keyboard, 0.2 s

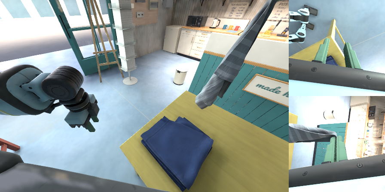R 385 -28 386, 13 50 86, 7 -86 50, 2. L -209 356 211, 0 100 0, -3 0 100, 34. Base. Head 9 43. Camera 1367, 0 68 73, 100 0 0

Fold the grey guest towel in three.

R> x2
